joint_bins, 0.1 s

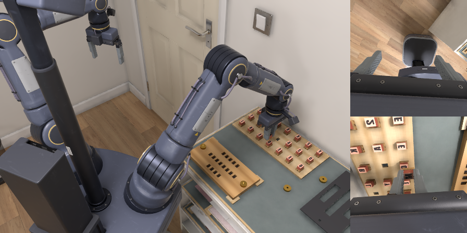R joints 8 35 -31 86 0 52 88, 462 -451 89, 0 0 -100, -87 50 0, 19. L joints -17 9 2 91 -19 87 21, 405 186 332, 0 0 -100, 0 -100 0, 110. Torso joints 503. Base. Camera -423 -508 984, 65 33 -68, 41 -91 -5

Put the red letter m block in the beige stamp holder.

122 118 124 146 123 120 131 0 128 128 128 128 128 128 128 255 128 128 128 128
